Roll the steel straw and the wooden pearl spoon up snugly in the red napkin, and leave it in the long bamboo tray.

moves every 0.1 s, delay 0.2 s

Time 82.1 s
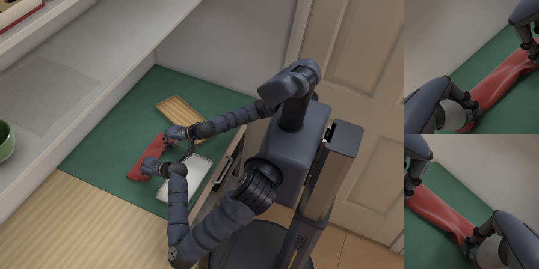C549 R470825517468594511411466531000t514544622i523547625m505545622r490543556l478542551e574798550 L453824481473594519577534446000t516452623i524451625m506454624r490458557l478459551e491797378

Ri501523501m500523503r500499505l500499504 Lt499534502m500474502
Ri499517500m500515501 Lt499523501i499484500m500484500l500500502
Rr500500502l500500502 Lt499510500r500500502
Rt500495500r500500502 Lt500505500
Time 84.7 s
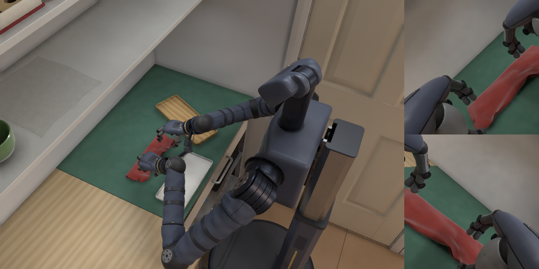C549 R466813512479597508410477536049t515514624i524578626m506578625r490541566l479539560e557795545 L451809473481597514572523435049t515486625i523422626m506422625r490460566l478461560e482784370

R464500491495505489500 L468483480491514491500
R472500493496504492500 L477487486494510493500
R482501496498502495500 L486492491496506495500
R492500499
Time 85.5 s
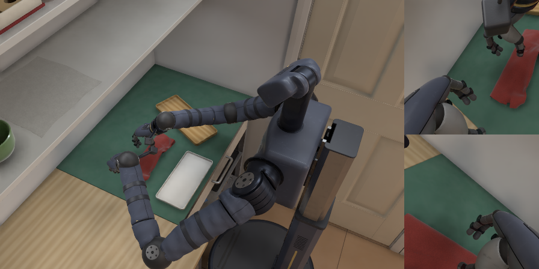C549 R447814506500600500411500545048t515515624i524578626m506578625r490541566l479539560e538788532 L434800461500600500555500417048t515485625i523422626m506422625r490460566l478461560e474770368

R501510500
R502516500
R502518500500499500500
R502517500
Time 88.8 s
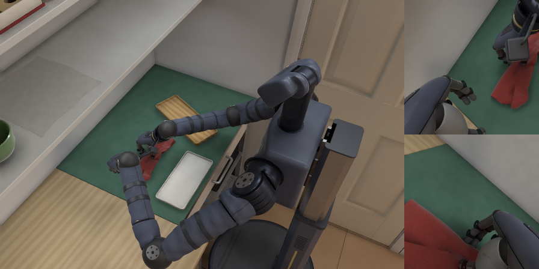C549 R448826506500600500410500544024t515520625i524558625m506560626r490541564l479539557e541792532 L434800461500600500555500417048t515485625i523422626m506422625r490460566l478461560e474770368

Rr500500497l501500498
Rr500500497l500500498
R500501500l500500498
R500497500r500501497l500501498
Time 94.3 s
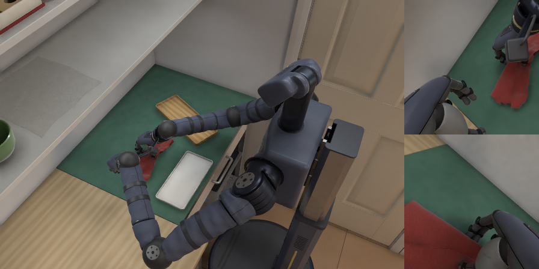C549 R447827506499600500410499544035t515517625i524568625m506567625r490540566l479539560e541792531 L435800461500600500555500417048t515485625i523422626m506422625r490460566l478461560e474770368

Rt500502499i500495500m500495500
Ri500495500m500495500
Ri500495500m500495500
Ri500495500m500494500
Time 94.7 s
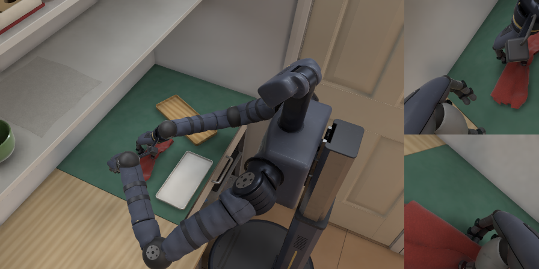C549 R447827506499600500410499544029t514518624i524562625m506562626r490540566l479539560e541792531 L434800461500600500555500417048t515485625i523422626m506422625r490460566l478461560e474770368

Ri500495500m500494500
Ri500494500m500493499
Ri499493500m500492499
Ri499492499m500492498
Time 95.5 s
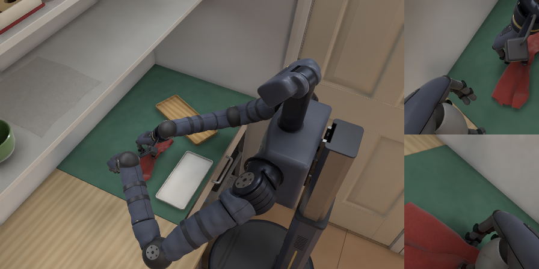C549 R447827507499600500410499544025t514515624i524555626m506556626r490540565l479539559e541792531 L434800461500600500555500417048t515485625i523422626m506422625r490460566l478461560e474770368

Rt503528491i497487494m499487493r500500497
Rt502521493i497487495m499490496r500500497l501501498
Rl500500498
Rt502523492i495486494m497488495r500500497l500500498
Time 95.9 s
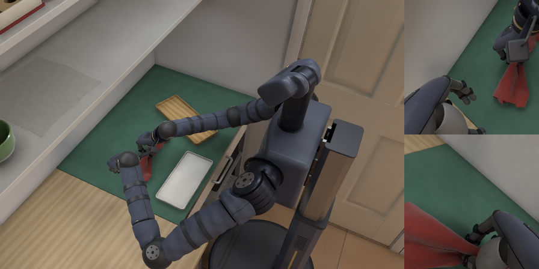C549 R447827507499600500410499544001t515532622i524548624m508548623r490540562l479540556e542792531 L434800461500600500555500417048t515485625i523422626m506422625r490460566l478461560e474770368

Rt503524491m497486493l500500498
Rt503522493i494490495m498488494r500501497l500501498
Rt503520494i495491496m498489495l500501498
Rt503518495m499490496r500501498l500501498
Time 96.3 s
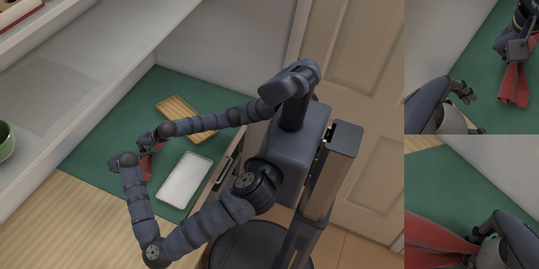C549 R447827507499600500410499544001t514531623i524547624m506547624r490540559l479540554e542792531 L434800461500600500555500417048t515485625i523422626m506422625r490460566l478461560e474770368

Rt503520494i498489495m499490495l500501498
Rt503523492i498487494m498489493r500501499
Rt504525491i498486493m500488492
Rt504527490i500485493m499488492r499501499
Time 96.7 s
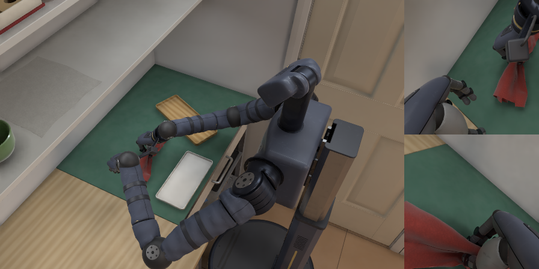C549 R447827507499600500410499544001t514531623i518548625m505546625r490541557l478541551e542792531 L434800461500600500555500417048t515485625i523422626m506422625r490460566l478461560e474770368

Rr499501499
hold
hold
Rt503524491i496489494m497489493r500501500
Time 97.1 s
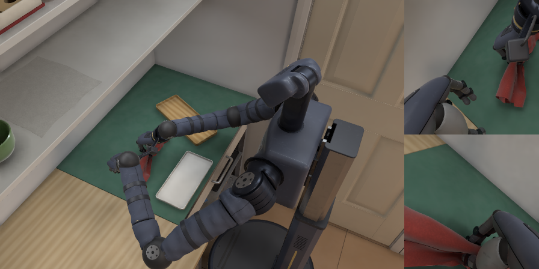C549 R447827507499600500410499544000t514531623i524546624m507546625r490542556l478542551e542792531 L434800461500600500555500417048t515485625i523422626m506422625r490460566l478461560e474770368

Rt503522493i496490495m498490494
Rt504524491i497488494m497489493
Rt503521493i499488495m498490494
Rt504524491i498487494m499489493
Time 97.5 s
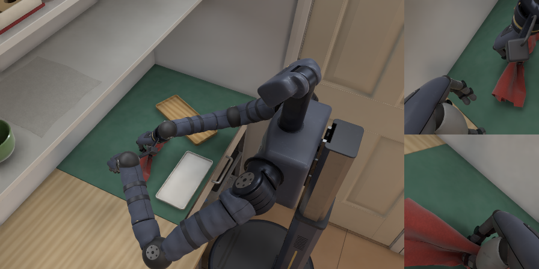C549 R447827507499600500410499544000t514532623i521547624m506546625r490543556l478542551e542792531 L434800461500600500555500417048t515485625i523422626m506422625r490460566l478461560e474770368

Rt504525491i499486494m498488493
Rt504527490i499485493
hold
Rm498487492
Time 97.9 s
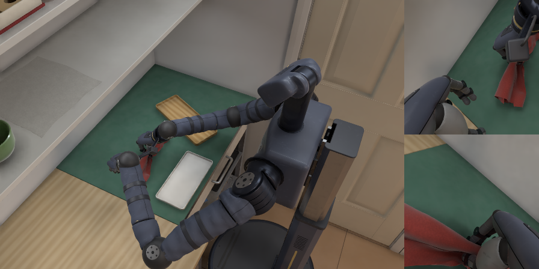C549 R447827507499600500410499544000t514532623i523547625m506546625r490543556l478542551e542792531 L434800461500600500555500417048t515485625i523422626m506422625r490460566l478461560e474770368

hold
hold
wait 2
R500498500
R500495500
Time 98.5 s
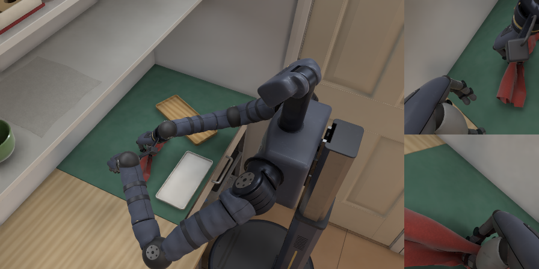C549 R447827507499600500410499544000t514532623i523547625m507546625r490543556l478542551e542792531 L434800461500600500555500417048t515485625i523422626m506422625r490460566l478461560e474770368

R500493500t503524491i496488494m498489493
R500492500t503519494i497490496m498491495
R500490500
R500489500i496492496
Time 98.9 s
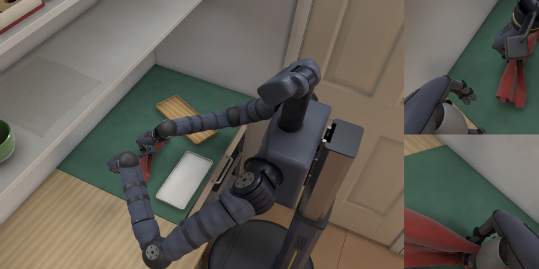C549 R447825507499600500410499544000t514531623i525546624m506546625r490543556l478542551e541792531 L434800461500600500555500417048t515485625i523422626m506422625r490460566l478461560e474770368

R500489500t502516496i497492497m498493496
R500489499t502513497i498494497m498494497
R500493500
hold
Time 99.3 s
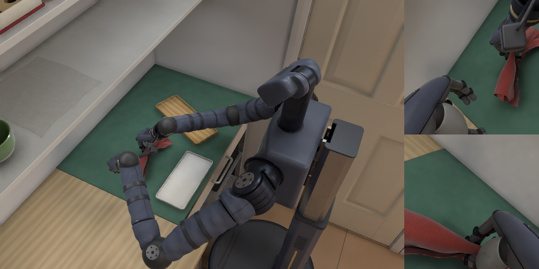C549 R447821507499600500410499545001t514531624i523547625m508546625r490543556l478542551e540790532 L434800461500600500555500417048t515485625i523422626m506422625r490460566l478461560e474770368

hold
hold
hold
hold
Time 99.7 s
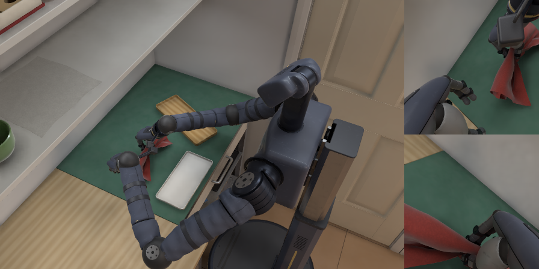C549 R447820507499600500410499544001t514531624i523547624m507547625r490543556l478542551e540790532 L434800461500600500555500417048t515485625i523422626m506422625r490460566l478461560e474770368

hold
hold
hold
hold
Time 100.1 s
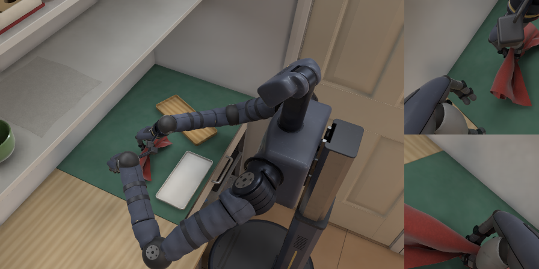C549 R447820507499600500410499544001t514531624i523547624m507547625r490543556l478542551e540790532 L434800461500600500555500417048t515485625i523422626m506422625r490460566l478461560e474770368

hold
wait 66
R501492501
R502484502
R502479503500499500500
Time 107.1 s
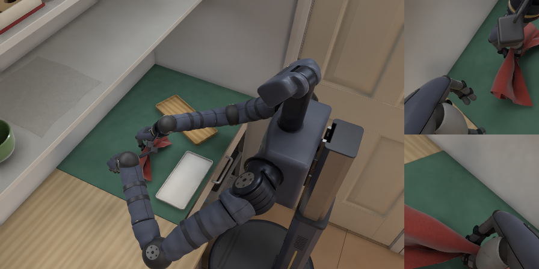C549 R448818507499600500410499544001t514531624i523547624m507547625r490543556l478542551e540790532 L434800461500600500555500417048t515485625i523422626m506422625r490460566l478461560e474770368

R503478505500498500500e498491510
R506480510500493501500t502514496i498493497m498493496
R509486515500488502500t502517495i498491497m498492495
R510492518500486503500t503519493i497490496m498490494
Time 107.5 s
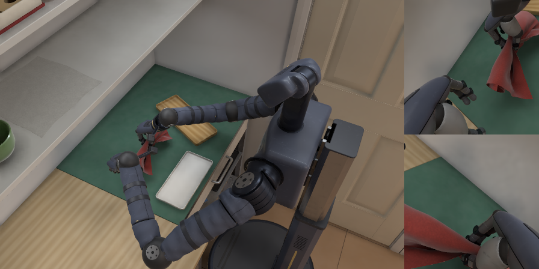C549 R449809509498600500408498540000t514531624i523547624m507547625r490543556l478542551e540787537 L434800461500600500555500417048t515485625i523422626m506422625r490460566l478461560e474770368

R510497519499485503500t503522492i496489495m499489493
R510500518499484503500t504525491i494489495m499488493
R510500518500483503500t504527489i493488494m497487492
R510500519500483503500
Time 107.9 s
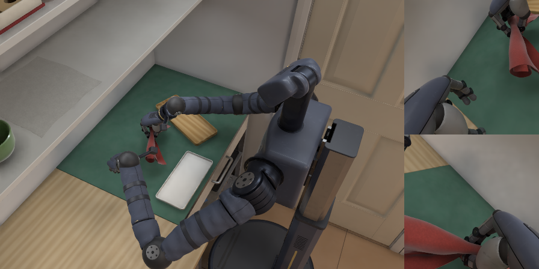C549 R453808517494600499402494518000t514532624i526546624m506546625r490543556l478542551e549787547 L434800461500600500555500417048t515485625i523422626m506422625r490460566l478461560e474770368

R511500519499484503500
R511500519499484503500
R510500518500484503500
R510500519500484504500
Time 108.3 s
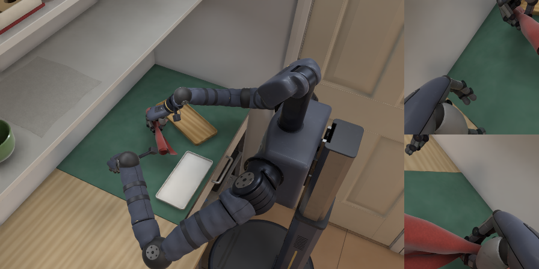C549 R458808526490599497401490492000t514532623i526546624m507546625r490543556l478542551e558785556 L434800461500600500555500417048t515485625i523422626m506422625r490460566l478461560e474770368

R510500519499483503500
R510500519499483503500
R510499519499484503500
R511500519500484503500
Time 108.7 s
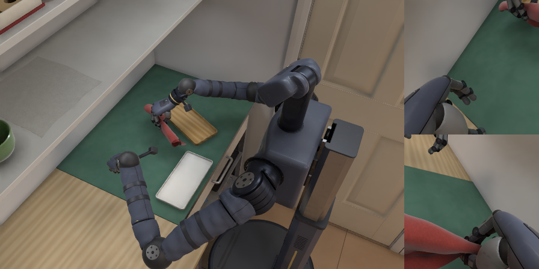C549 R462808534486599493407485468000t514532623i526546624m507546625r490543556l478542551e566782562 L434800461500600500555500417048t515485625i523422626m506422625r490460566l478461560e474770368

R510500518500484503500
R508499516500486503500
R507499513500489503500
R504500507500493501500
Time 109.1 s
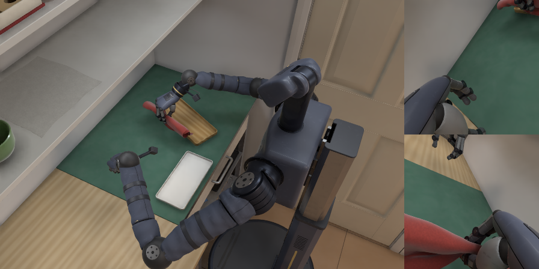C549 R466807542483598489417480447000t514532623i526546624m507546625r490543556l478542551e569780565 L434800461500600500555500417048t515485625i523422626m506422625r490460566l478461560e474770368

hold
hold
hold
hold
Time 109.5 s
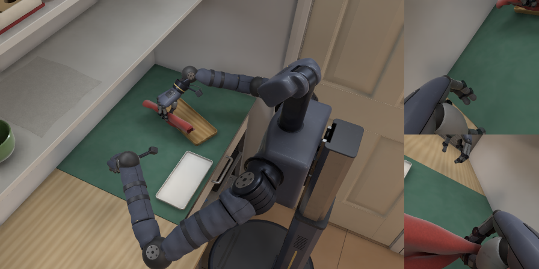C549 R467808543483598488421479442000t514532623i526546624m507546625r490543556l478542551e569780565 L434800461500600500555500417048t515485625i523422626m506422625r490460566l478461560e474770368

hold
hold
hold
hold
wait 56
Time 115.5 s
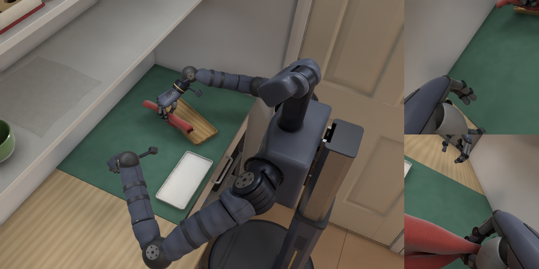C549 R467808543483598488421480442000t514532623i526546624m507546625r490543556l478542551e569780565 L434800461500600500555500417048t515485625i523422626m506422625r490460566l478461560e474770368

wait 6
R497502497498504503500
R494505494496507506500
R493507493496509508500
R492507492495510509500
R494511494495509508500
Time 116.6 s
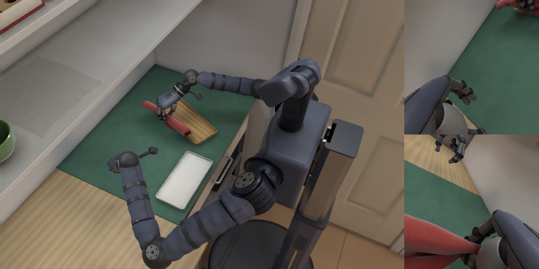C549 R464809541475596486418471451000t514532623i526546624m507546625r490543556l478542551e572783564 L434800461500600500555500417048t515485625i523422626m506422625r490460566l478461560e474770368

R498516498496507507500t503520493i495492496m498490494e513511495
R504517503498503505500t503519494m498491495e514508497
R509515507499501503500e513506499
R512509510500500500500t503521493i495490496m499489494
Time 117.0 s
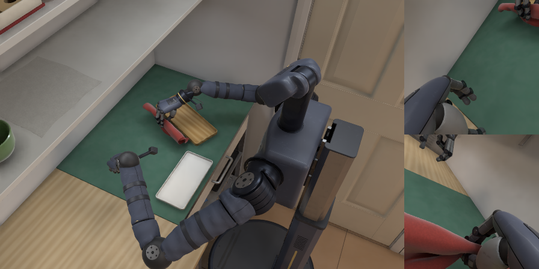C549 R463815540464592483417460461000t514532623i525547624m506546625r490543556l478542551e578789561 L434800461500600500555500417048t515485625i523422626m506422625r490460566l478461560e474770368

R515503512502500497500t503524491i495489495m498488493
R516500513502500495500t504527490i494487494m498487492
R517500513502500495500
R517500513502500495500i494487494
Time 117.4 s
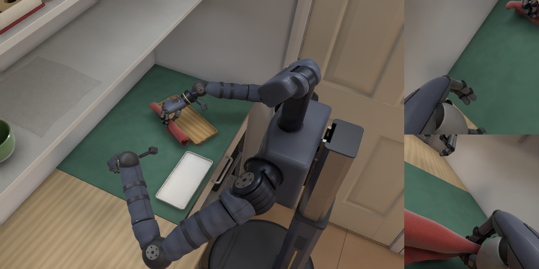C549 R469818545467593485416463461000t514532624i525547625m507546625r490543556l478542551e583787563 L434800461500600500555500417048t515485625i523422626m506422625r490460566l478461560e474770368

R517500513502500495500i493489494
R516500513502500495500
R516500513502500495500i494488494
R515501512503500494500
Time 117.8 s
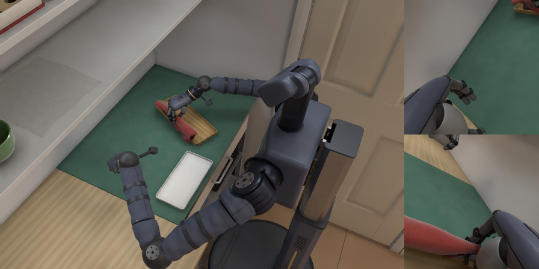C549 R476818551474596488413471460000t513531624i525545624m507545625r490543556l478542551e588784567 L434800461500600500555500417048t515485625i523422626m506422625r490460566l478461560e474770368

R513503511503499492500t505528489
R511505509504499490500
R508506507506500488500
R507507506507500486500
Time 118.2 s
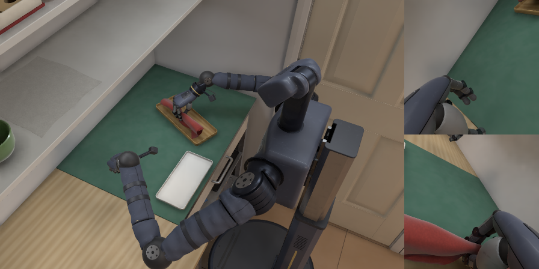C549 R483820556485599493411483458000t513532624i525545624m507546625r490543556l478542551e589780569 L434800461500600500555500417048t515485625i523422626m506422625r490460566l478461560e474770368

R506507506506500486500
R506506505506500486500
R505505505507500486500t504524491i495491495m498489493
R504504504507500486500t504526490i495490495m498488493
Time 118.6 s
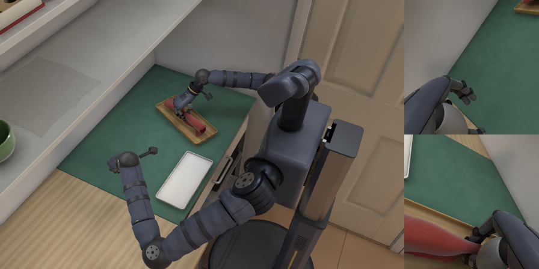C549 R487823559506600502410506458000t513532624i525545624m507546625r490543556l478542551e583778570 L434800461500600500555500417048t515485625i523422626m506422625r490460566l478461560e474770368

R504503503506500487500t505527489m498488492
R503502503506500488500i495488494
R502502503505500489500
R501501501503500494500
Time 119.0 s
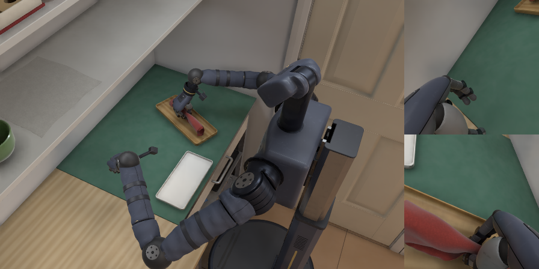C549 R489824562526596512413528459000t514533624i519547624m506545624r490543556l478542551e575775570 L434800461500600500555500417048t515485625i523422626m506422625r490460566l478461560e474770368

hold
hold
Ri494489495
hold
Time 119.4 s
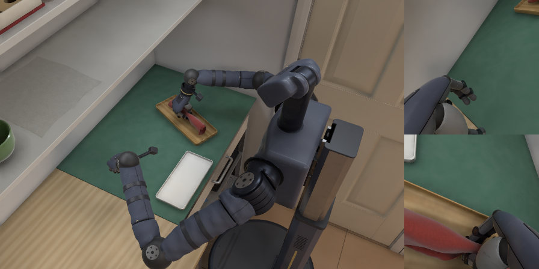C549 R490825562531594515415534460000t515533623i525546624m506546624r490543556l478542551e573775569 L434800461500600500555500417048t515485625i523422626m506422625r490460566l478461560e474770368

hold
hold
hold
hold
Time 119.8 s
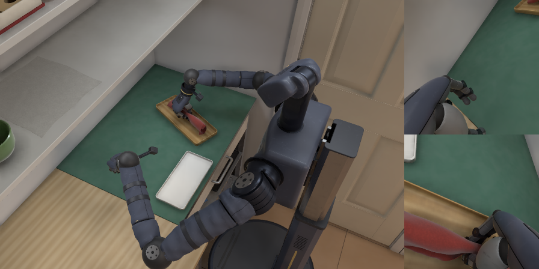C549 R489825562531594515415534460000t515533623i525546624m506546624r490543556l478542551e573775569 L434800461500600500555500417048t515485625i523422626m506422625r490460566l478461560e474770368

hold
hold
hold
hold
